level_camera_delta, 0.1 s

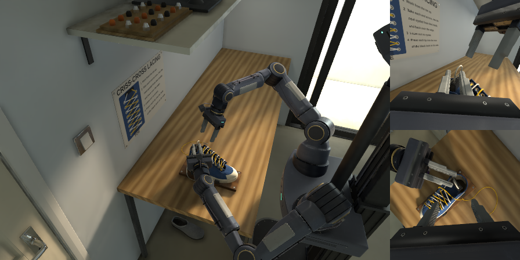R 64 814 916, -29 94 -18, -54 0 84, 70. L 11 853 873, -12 -1 99, 99 0 12, 18. Base. Camera 1047, 0 65 76, 100 0 0

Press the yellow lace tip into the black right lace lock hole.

R500500501 L501500499 B500500500
